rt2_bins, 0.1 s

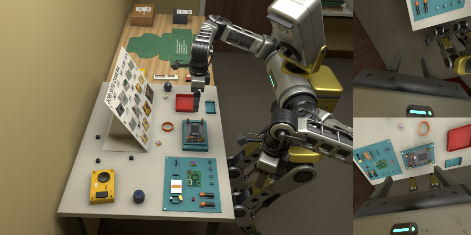R 401 44 236, 0 0 -100, 0 -100 0, 110. L 218 419 255, 0 -1 -100, -44 -90 1, 50. Base. Camera 476 947 942, 0 -75 -67, -100 -3 4

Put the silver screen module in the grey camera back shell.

0 128 128 128 128 128 128 0 126 138 119 127 128 107 138 128 128 128
